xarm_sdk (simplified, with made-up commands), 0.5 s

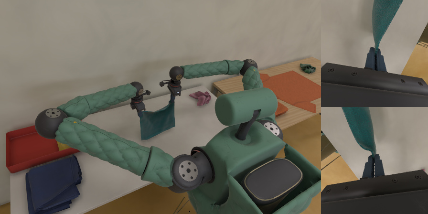R 640 -64 1121, 0 0 -100, 99 -14 0, 4. L 640 173 1077, 0 -15 -99, -100 -1 0, 3. Base. Camera -257 600 1990, 64 -41 -65, -48 -88 9
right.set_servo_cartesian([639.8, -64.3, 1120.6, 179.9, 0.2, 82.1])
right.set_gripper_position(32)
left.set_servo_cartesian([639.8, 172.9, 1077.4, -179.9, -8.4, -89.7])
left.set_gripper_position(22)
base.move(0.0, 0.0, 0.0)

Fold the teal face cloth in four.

right.set_servo_cartesian([628.9, -63.2, 1106.3, 180.0, 0.3, 90.0])
right.set_gripper_position(28)
left.set_servo_cartesian([627.7, 184.0, 1101.5, -180.2, -0.1, -89.6])
left.set_gripper_position(4)
